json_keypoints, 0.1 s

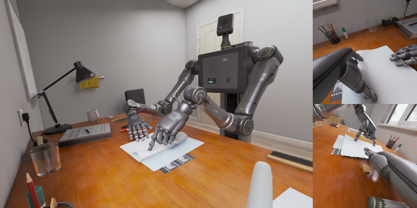R 703 -124 714, -12 34 -93, 43 86 26, 34, tips 66 124 89, 31 167 120, 5 184 120, -21 173 116, -47 146 101. L 743 94 780, 2 -34 -94, -100 -7 0, 83, tips 17 13 147, 19 -124 148, 7 -52 88, -12 -48 79, -25 -47 71. Camera 1099 558 1057, -58 -80 -18, -80 59 -7
{"right": {"points": [717.5, -165.4, 825.3, 691.4, -147.6, 706.4, 714.7, -100.9, 720.6], "thumb": [65.8, 123.5, 88.8], "index": [31.0, 167.3, 119.8], "middle": [5.0, 183.7, 120.1], "ring": [-21.2, 172.6, 115.6], "little": [-47.3, 146.3, 101.2]}, "left": {"points": [740.8, 135.2, 892.7, 692.1, 90.3, 780.2, 794.7, 97.6, 779.9], "thumb": [17.5, 12.9, 146.8], "index": [18.8, -124.0, 147.9], "middle": [7.4, -51.6, 88.4], "ring": [-12.2, -48.2, 78.6], "little": [-25.0, -46.5, 71.1]}}

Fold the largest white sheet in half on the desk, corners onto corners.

{"right": {"points": [718.2, -164.9, 824.5, 691.3, -147.6, 705.7, 714.7, -100.9, 719.5], "thumb": [65.8, 123.5, 88.9], "index": [31.4, 170.5, 115.7], "middle": [5.0, 182.7, 121.1], "ring": [-21.9, 170.8, 118.3], "little": [-47.4, 146.2, 101.3]}, "left": {"points": [740.9, 142.8, 874.7, 692.3, 98.0, 762.1, 794.7, 105.5, 761.8], "thumb": [17.6, 12.7, 146.9], "index": [18.5, -123.9, 148.1], "middle": [7.1, -51.4, 88.3], "ring": [-12.2, -48.3, 78.5], "little": [-25.2, -46.5, 71.4]}}
